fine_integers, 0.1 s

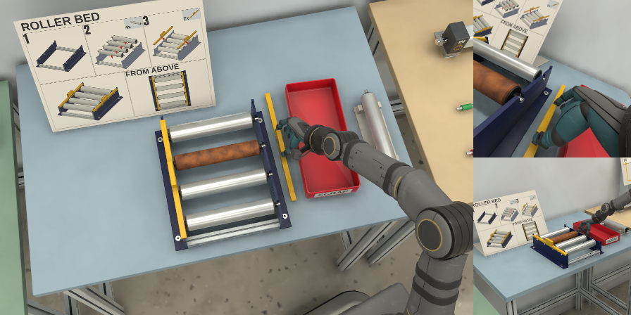R 598 -27 31, 12 42 -90, 96 -28 -1, 36, tips 13 6 105, 12 72 105, 5 38 53. Camera 167 343 1284, 33 -19 -93, -48 -88 1
59796,-2676,3101,-22614,-16863,-5161,3619,1308,623,10469,1169,7242,10533,514,3761,5299

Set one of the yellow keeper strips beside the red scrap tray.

59764,-2697,2661,-22637,-16848,-5172,2067,1316,3324,10070,1456,4581,10079,514,3763,5289
